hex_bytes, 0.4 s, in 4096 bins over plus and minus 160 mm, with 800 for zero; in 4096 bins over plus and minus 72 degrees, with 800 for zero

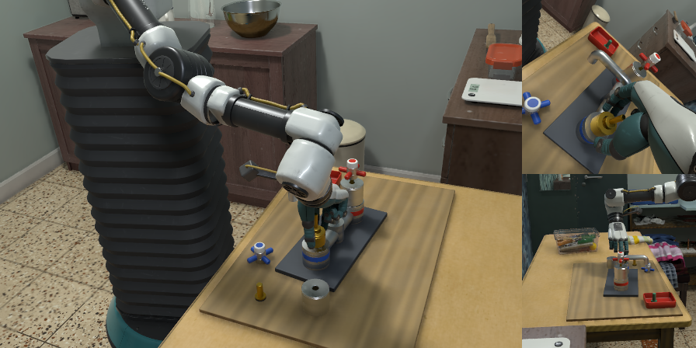R 62 591 796, 0 100 1, 36 -1 93, 42, tips 15 18 125, 24 75 125, 6 75 125, -10 40 66, -21 39 59. Base. Camera 682, -3 50 87, 100 7 0

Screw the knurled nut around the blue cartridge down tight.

7F58048058087F97FCB4D80A86A8018007AF8008007A1801800800800800800800800800800
